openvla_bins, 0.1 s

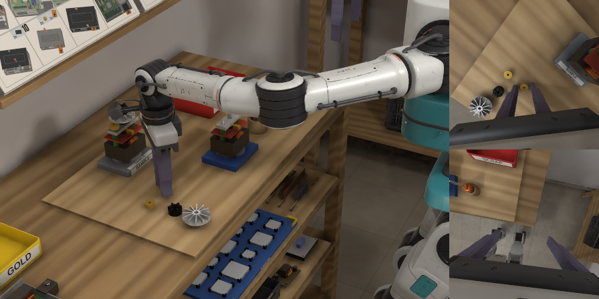R 302 -309 1863, 3 84 54, 46 -49 74, 128. L -130 76 1605, 3 84 54, -33 -50 80, 34. Base. Camera 955, -3 -84 -54

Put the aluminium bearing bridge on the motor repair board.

128 128 128 128 128 128 255 128 116 121 128 132 131 68 128 128 128
